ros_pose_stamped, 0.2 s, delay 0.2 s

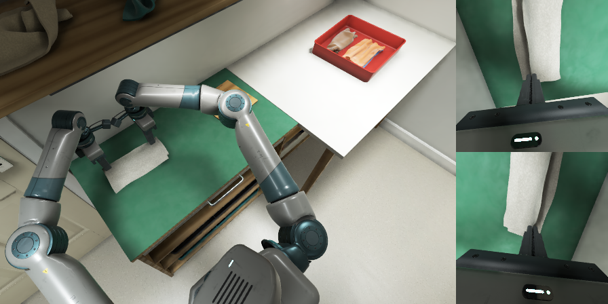R 726 -125 54, -2 0 -100, 100 1 -2, 3. L 737 66 54, -3 0 -100, -100 0 3, 3. Base. Camera 91 27 903, 39 -35 -85, -66 -75 0
right_pose: {position: {x: 0.7256, y: -0.1247, z: 0.0540}, orientation: {x: -0.704, y: -0.711, z: 0.008, w: 0.007}}
right_gripper: {position: 0.0028}
left_pose: {position: {x: 0.7370, y: 0.0660, z: 0.0544}, orientation: {x: 0.708, y: -0.706, z: -0.009, w: 0.009}}
left_gripper: {position: 0.0026}
base: {forward: 0.0000, left: 0.0000, turn_left: 0.000}

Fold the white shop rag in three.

right_pose: {position: {x: 0.7376, y: -0.1263, z: 0.0368}, orientation: {x: -0.703, y: -0.710, z: 0.026, w: 0.022}}
right_gripper: {position: 0.0054}
left_pose: {position: {x: 0.7489, y: 0.0652, z: 0.0376}, orientation: {x: 0.708, y: -0.705, z: -0.023, w: 0.027}}
left_gripper: {position: 0.0050}
